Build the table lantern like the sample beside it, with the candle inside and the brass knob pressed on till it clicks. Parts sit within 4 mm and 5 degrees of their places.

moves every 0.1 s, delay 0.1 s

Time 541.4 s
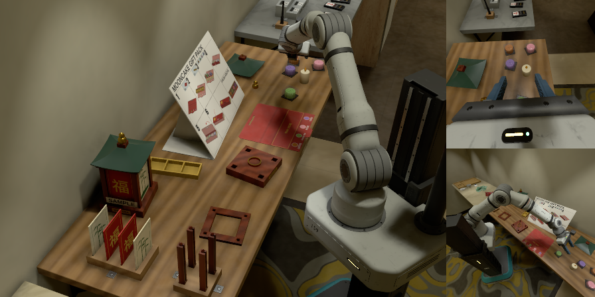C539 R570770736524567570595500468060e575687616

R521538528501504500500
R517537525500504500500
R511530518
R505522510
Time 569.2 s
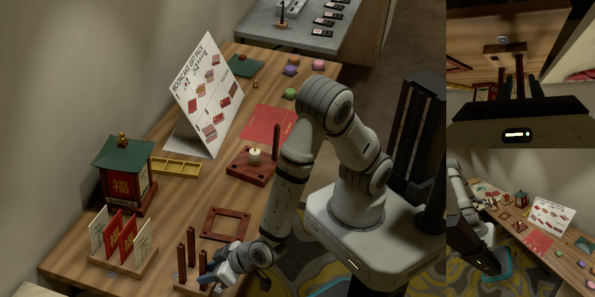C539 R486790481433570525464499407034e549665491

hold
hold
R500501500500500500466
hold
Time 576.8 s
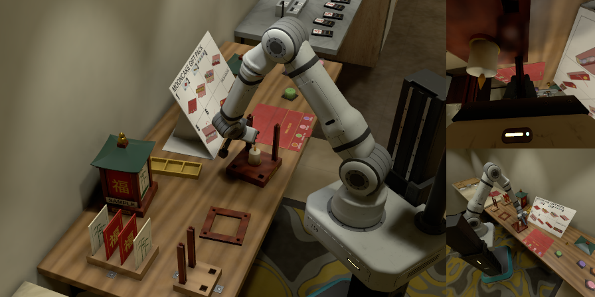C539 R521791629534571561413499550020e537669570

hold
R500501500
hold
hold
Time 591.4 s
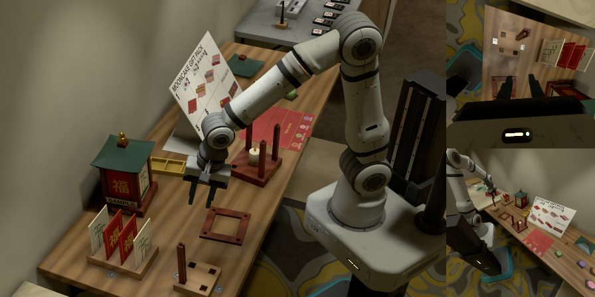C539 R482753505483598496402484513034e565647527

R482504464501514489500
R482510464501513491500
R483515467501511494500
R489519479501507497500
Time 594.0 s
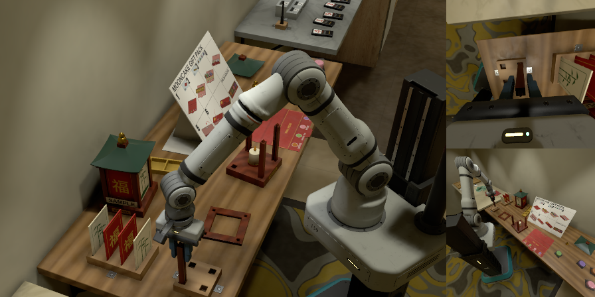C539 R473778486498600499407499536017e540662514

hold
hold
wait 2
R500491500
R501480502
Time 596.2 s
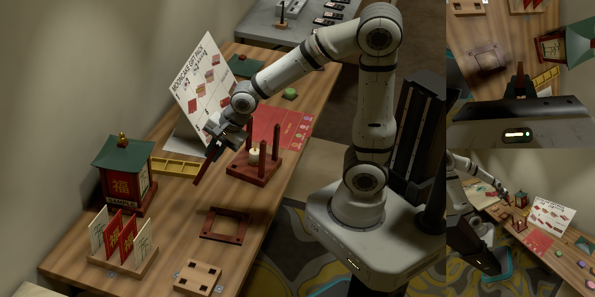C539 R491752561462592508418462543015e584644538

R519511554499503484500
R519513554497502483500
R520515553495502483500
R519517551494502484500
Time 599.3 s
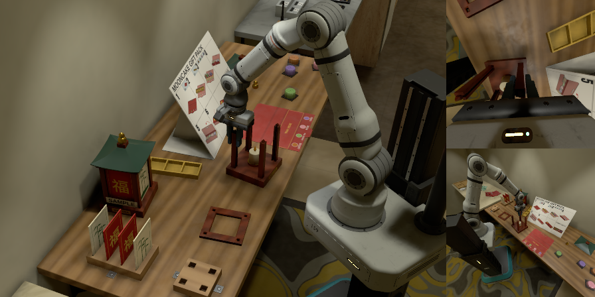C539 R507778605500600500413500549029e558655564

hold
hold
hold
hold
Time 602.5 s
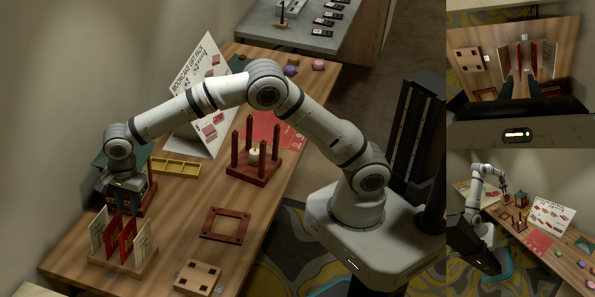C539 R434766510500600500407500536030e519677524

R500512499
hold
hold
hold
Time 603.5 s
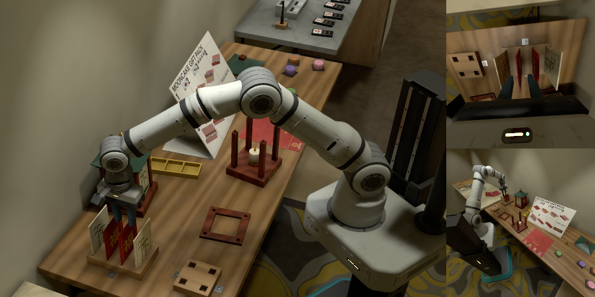C539 R435772509499600500407499537024e519678523

R501521499500500501500
R500520499
R501516500
R500509500
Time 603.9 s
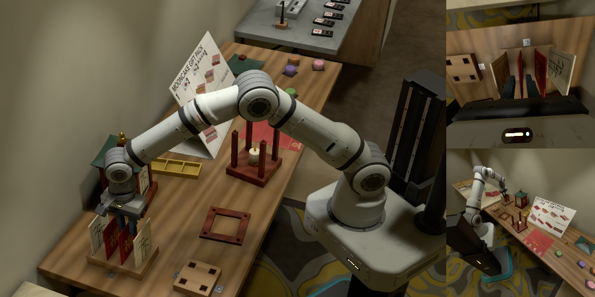C539 R435780508498600500407499537022e517680523

hold
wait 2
R501501500500500500478
hold
hold
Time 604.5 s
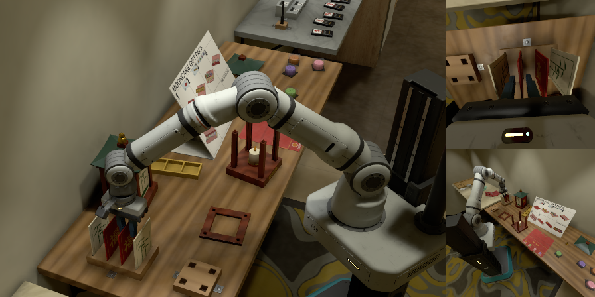C539 R435781508498600500407498537019e517680523

hold
hold
hold
hold
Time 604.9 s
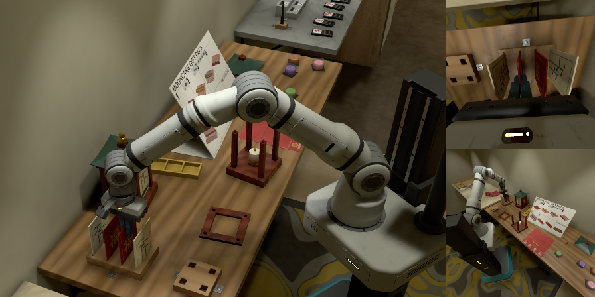C539 R435781509498600500407498537002e517680523

hold
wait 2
R502491500
R502480501
R506473507
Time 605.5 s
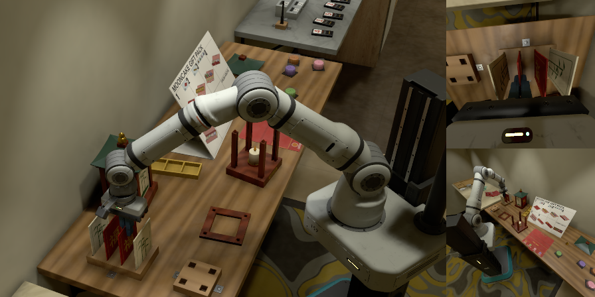C539 R435780508497600500407497536002e518679523

R511472515
R517473527500501499500
R524476538500502499500
R527479544
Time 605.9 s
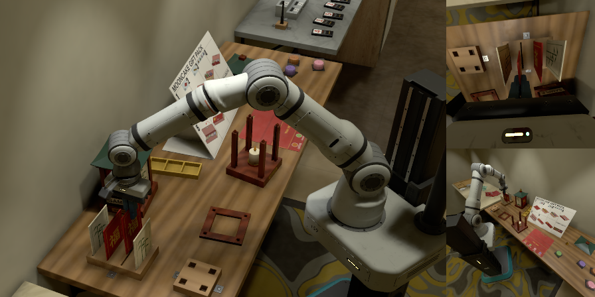C539 R440766517499600500407499537002e526669529

R528482545500502500500
R527484545
R528485545500502500500
R529485545
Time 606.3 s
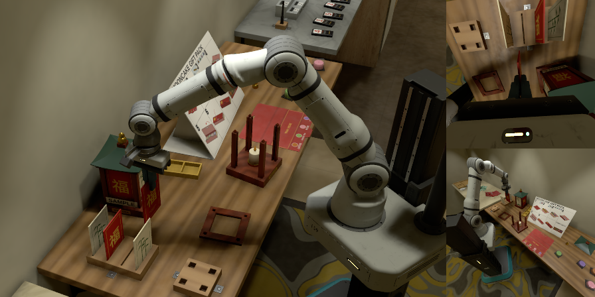C539 R452758537498600500408499540002e538660537

R530485544500501499500
R532485543500502499500
R533485541
R536484539501502499500
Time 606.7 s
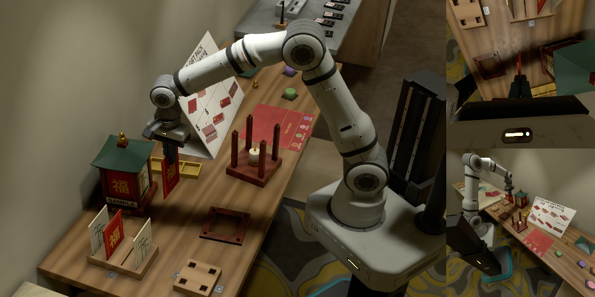C539 R465752556499600499409499542002e550654544

R537484537
R539485535500501499500
R541485534500502500500
R543484532500502500500
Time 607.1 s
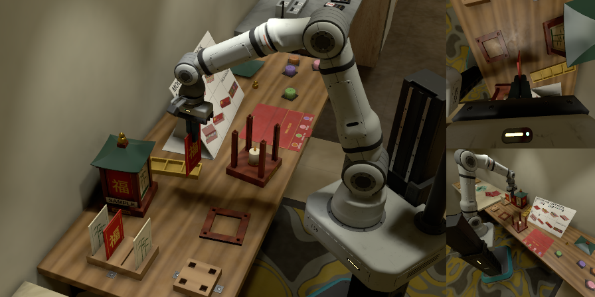C539 R481745572499600500410499544002e563649546

R544484529500502499500
R545485527
R546485526500501499500
R547485525500502499500
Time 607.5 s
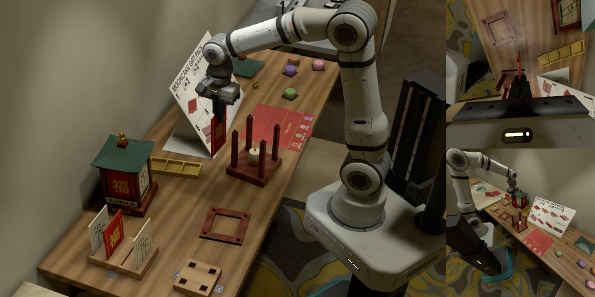C539 R500738585499600499411500546002e577645544

R548485524
R548487523501502499500
R548488523
R545494522500501500500
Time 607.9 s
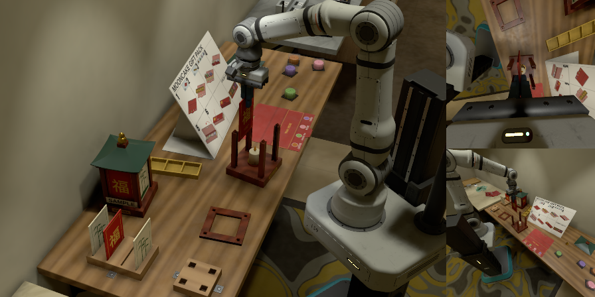C539 R520732596500600500413500549002e589643539

R539501520500501500500
R525510513500501499500
R511515506
R503512502
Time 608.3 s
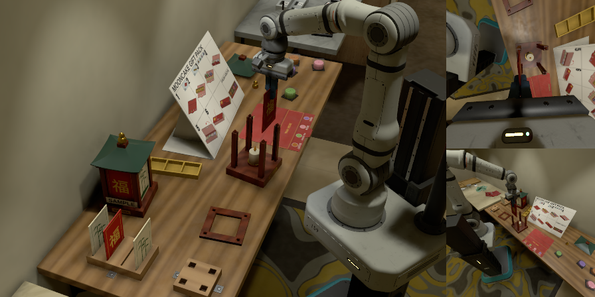C539 R534733603500600500413500550002e591643538

hold
hold
hold
R499501500
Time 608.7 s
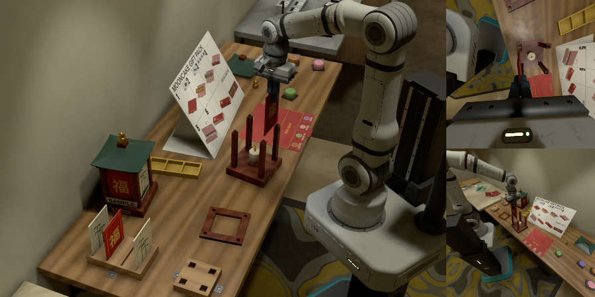C539 R535735603500600500413500550002e591643538

hold
hold
R500503502
R500505503500499501500
R500506502
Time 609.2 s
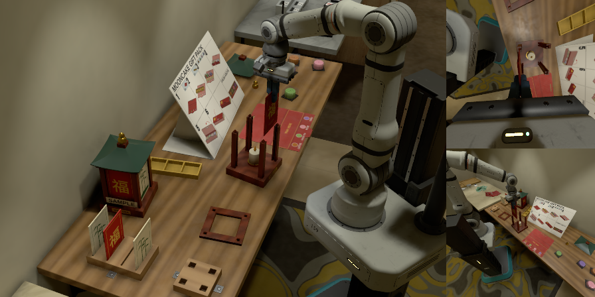C539 R534735603500600500413500550002e591643539

R501507500
R500509500
R500510500
R500510500
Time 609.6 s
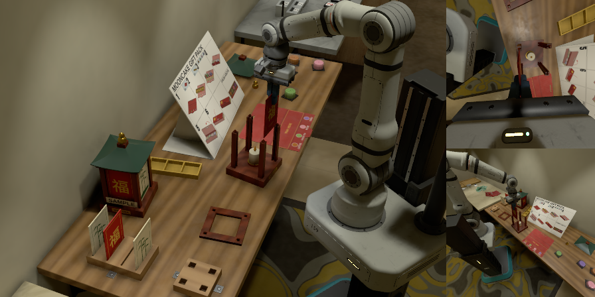C539 R535738604499600500413499549002e590643540

R500509500
R500508500
R500507499
hold
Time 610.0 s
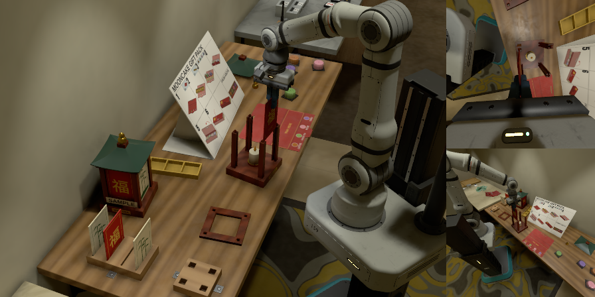C539 R535741604499600500413499549002e589643541

R500502500
hold
hold
R500508500
R500516500
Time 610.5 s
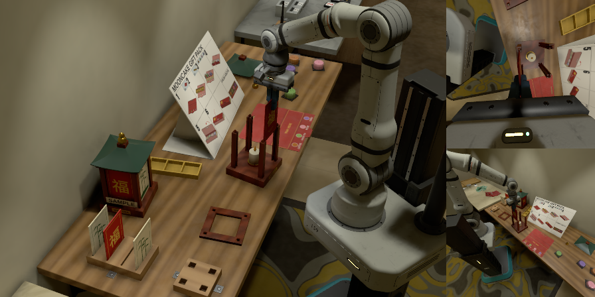C539 R535742604499600500413499549002e588643541

R500525500
R500531500
R500536500
R500539499
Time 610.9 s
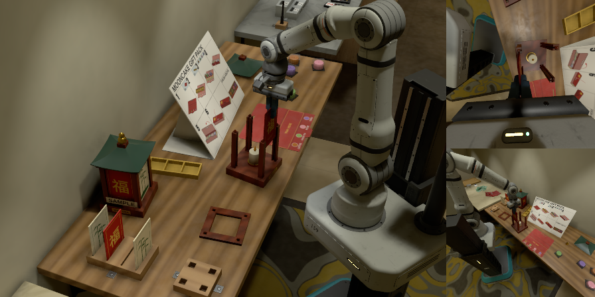C539 R535753604499600500413500549002e584644547

R500540499
R500539499
R500532500
R500523500
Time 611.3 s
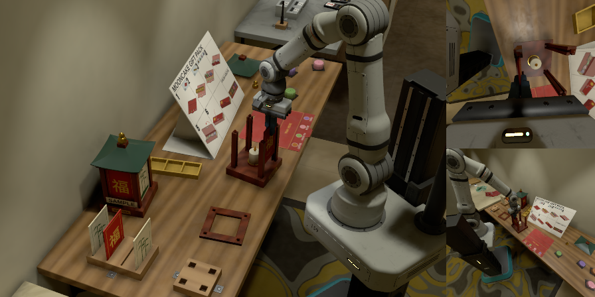C539 R535770604500600500413500549002e576647555

R500514500
R500508500
R500505500
hold
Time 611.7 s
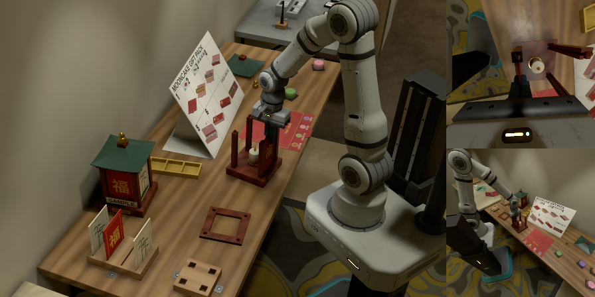C539 R535775604500600500413500549002e574648558

hold
hold
R500501500500500500514
hold
hold
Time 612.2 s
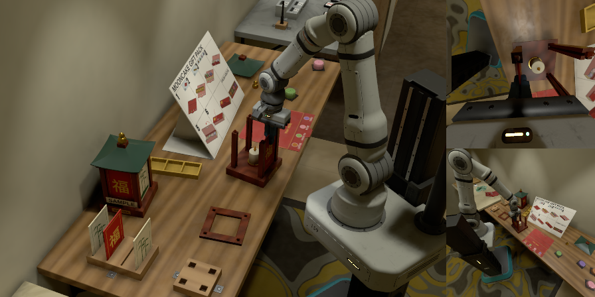C539 R535775604500600500413500549005e574648558

hold
hold
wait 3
R500489500500500500506
R499476499
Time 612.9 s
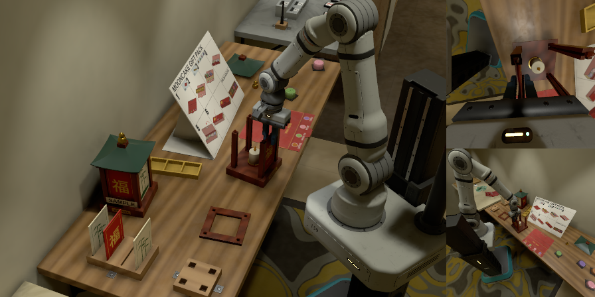C539 R535775604500600500413500549016e575647557

R495463497501500501500
R489457493502499502500
R478461485504499504500
R466471476506499507500
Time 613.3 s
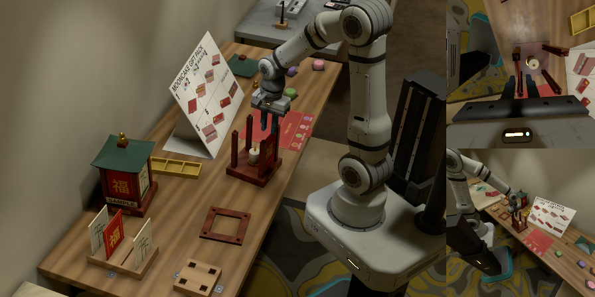C539 R531758602497600503413496548022e584644545

R457483470507498510500
R454492468507498512500
R453498467506498514500
R452502466505498515500
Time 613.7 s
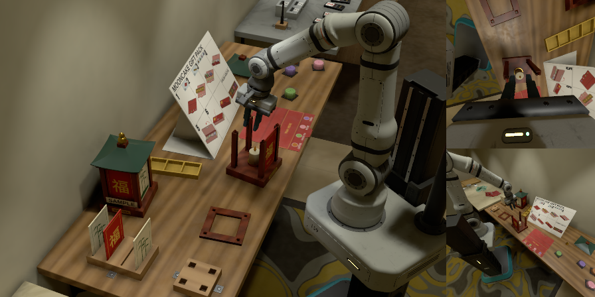C539 R514751588482598512413478545022e588643538

R452504466503498514500
R452505465501498513500
R453506465498497510500
R454507464497497506500
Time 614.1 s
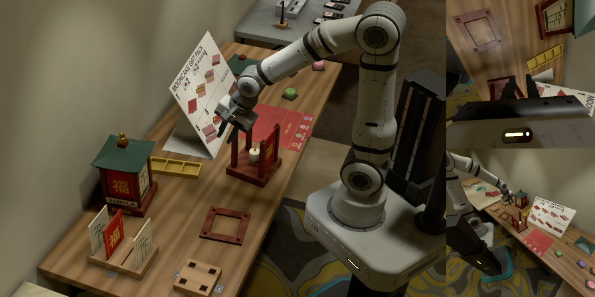C539 R494752573464592515418461542022e583644539

R454507464496497504500
R455507464496497502500
R456506464496498501500
R456507464496498500500
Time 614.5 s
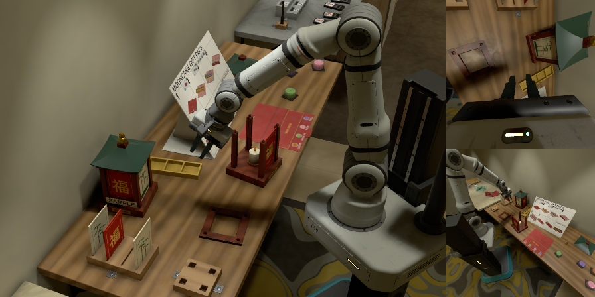C539 R475753557459591508418460541022e570646539

R456508464496497496500
R457508464496497492500
R458507465496498489500
R459507465497498487500
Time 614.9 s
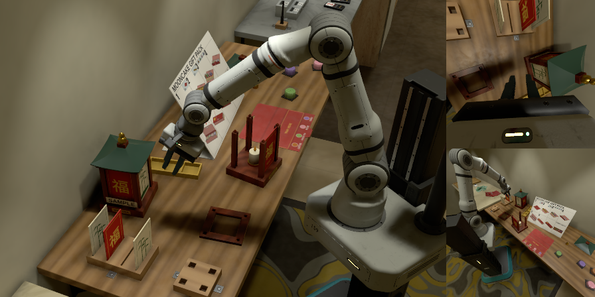C539 R457756541467594502414469540022e551653537

R460507465498498486500
R460507465499499486500
R460508466500499487500
R461510466500498489500
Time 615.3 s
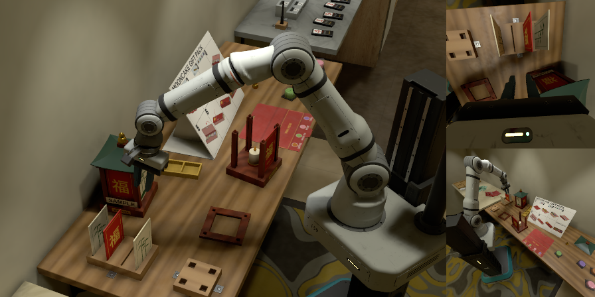C539 R440758526488599500408489538022e529667531

R463515469500498492500
R468520474500499495500
R480522484
R492520494
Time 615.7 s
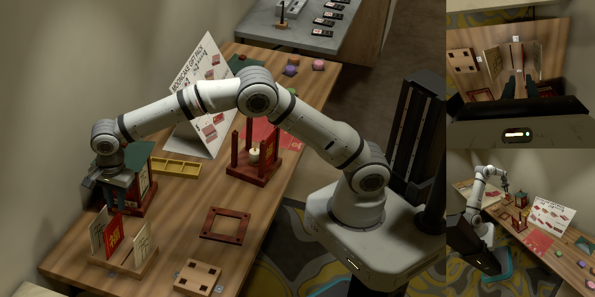C539 R425765513499600500407499536022e514684525

R499512499
hold
R500501500500500500500
hold
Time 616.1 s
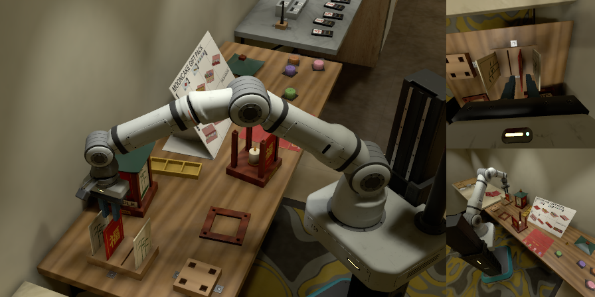C539 R424769512499600500407499536022e513685525

hold
hold
hold
R500509500500500501500
R501516500501500502500
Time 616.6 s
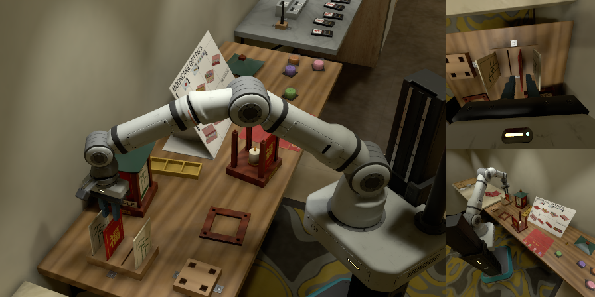C539 R424770512498600500407498536022e513685525

R501521499
R500520500
R500519501
R500516501
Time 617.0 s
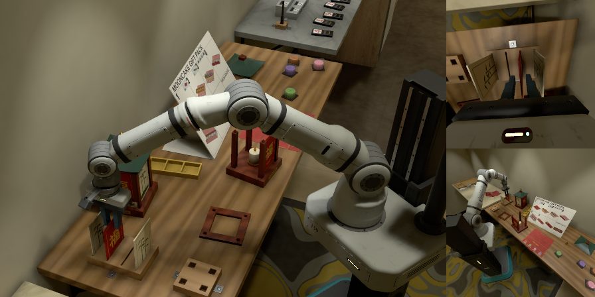C539 R425777512497600501407497536022e512686524

R500509500
hold
hold
R500501500500500501478
hold
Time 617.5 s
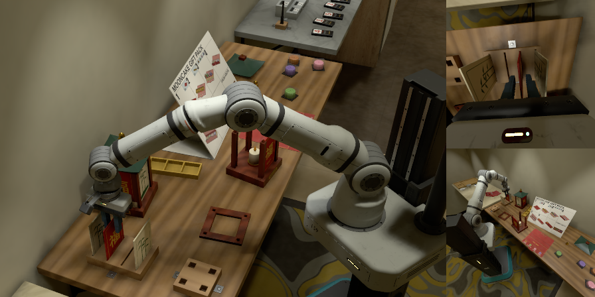C539 R424781512497600501407497536022e511688524

hold
hold
hold
hold
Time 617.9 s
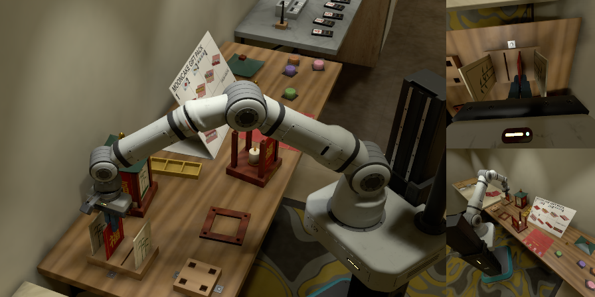C539 R424781512496600501407496536002e511688524

hold
hold
R501491500
R502480500
R508471504
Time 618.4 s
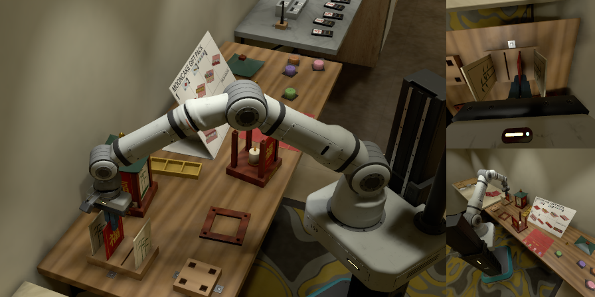C539 R425776512496600501407496536002e512686524

R515468509500500501500
R525467516499501505500
R533468522499502509500
R538470525499502511500
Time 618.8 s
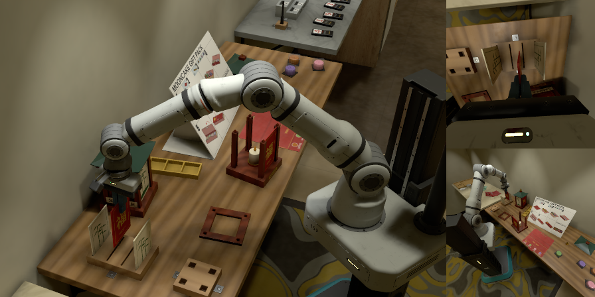C539 R434763519489599500408490538002e526670528

R538472526500501513500
R538474526500501513500
R539474527500502513500
R539475528501502512500
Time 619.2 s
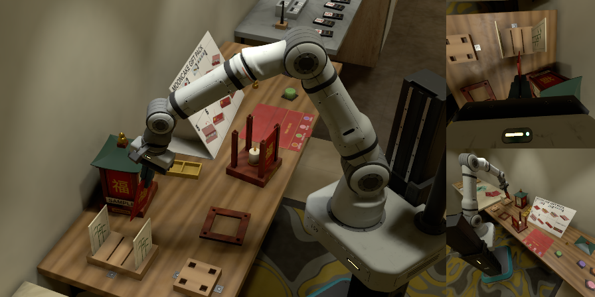C539 R450751530469595499413472540002e550653534

R539476529502502511500
R539478531502502508500
R539479534503502504500
R537480536503502501500
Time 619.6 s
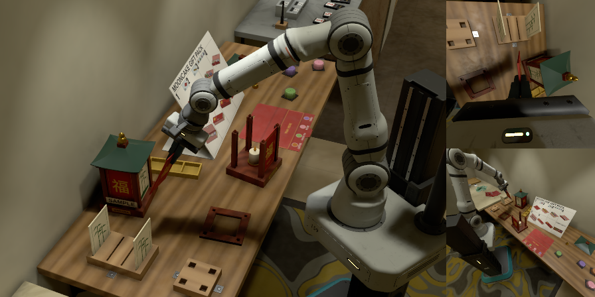C539 R467740544457590503418460541002e573645537

R536482538504503499500
R536484541504503498500
R535486543504503497500
R534488545503503493500
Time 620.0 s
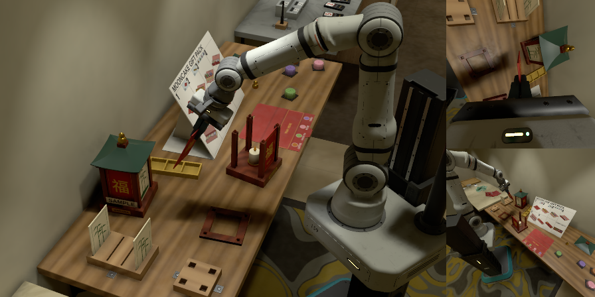C539 R481734559458590509419459542002e586643537

R532491546502503490500
R530493548500502487500
R529494549498502485500
R528496550496502484500
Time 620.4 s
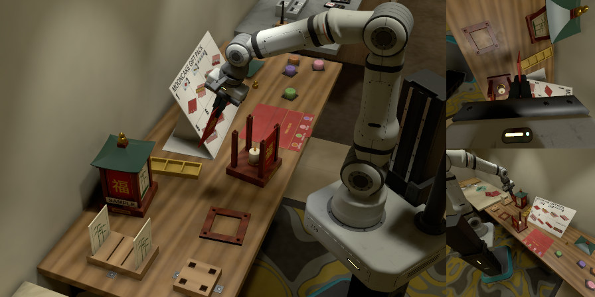C539 R494729579472595511415470544002e590643536

R527497550495502485500
R526499550494502486500
R526500550494502488500
R524505548495502491500
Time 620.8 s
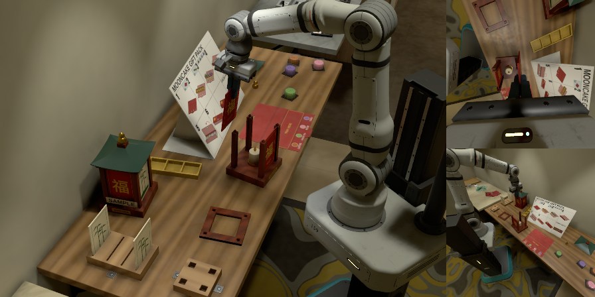C539 R505728600493600504413491548002e582644544

R521511542496501494500
R513516528
R505518513
R501512503500500499500
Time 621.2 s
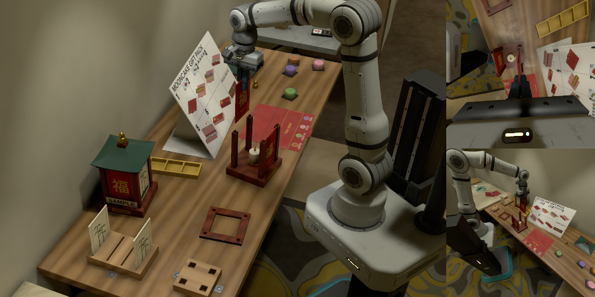C539 R513734616500600500413500549002e575647554

R500505500
hold
hold
hold
hold
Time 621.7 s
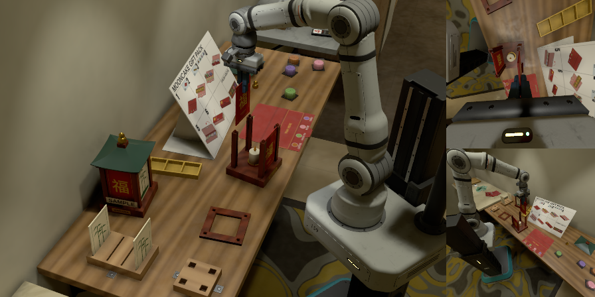C539 R513735616500600500413500549002e574647555

hold
R500503499501501501500
R500505499
R500506499
R500508500
R500509500
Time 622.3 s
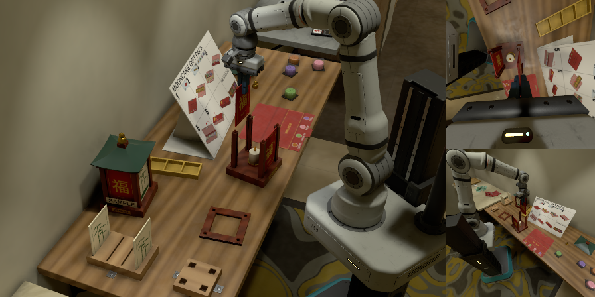C539 R513736616499600501413499550002e574647554

R500509500
R500509500
R500509500
R500508500
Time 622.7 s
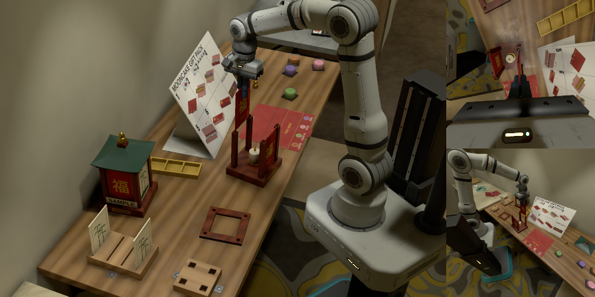C539 R513740616500600500413499550002e573647555

R500507500
hold
hold
hold
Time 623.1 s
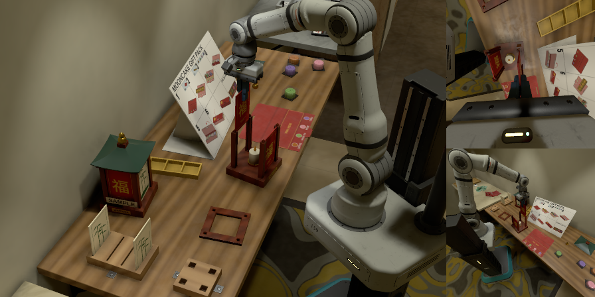C539 R512742616499600501413499550002e573648556

R500509499
R500517499
R500525500
R500530500
